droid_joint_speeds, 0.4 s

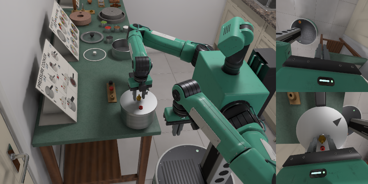R joints 95 33 -81 122 -80 98 -12, 441 -89 1010, -1 -1 -100, -98 -19 1, 36. L joints 142 60 -106 131 -52 96 -18, 354 250 1143, -1 0 -100, 100 4 -1, 5. Torso joints 576. Camera 622 800 1874, -14 -72 -68, -99 14 6

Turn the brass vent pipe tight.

[-0.08, -0.01, 0.10, 0.00, -0.03, 0.08, -2.10, 0.67, 0.00, 0.00, 0.00, 0.00, 0.01, 0.00, 0.00, 0.93, -0.003]
